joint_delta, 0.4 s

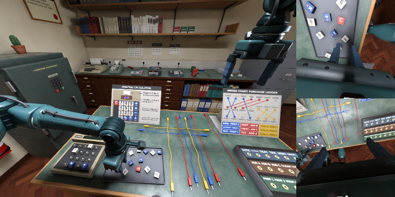R joints 142 43 -122 80 -56 104 -150, 463 -295 1198, 0 0 -100, 0 -100 0, 110. L joints 93 41 -105 130 83 -79 -10, 321 127 879, 1 0 -100, -99 17 -1, 27. Torso joints 366. Base. Camera 119 6 1318, 86 6 -51, 7 -100 0

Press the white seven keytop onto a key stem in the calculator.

R499501500502500498501500 L464266536369513491564500 T501
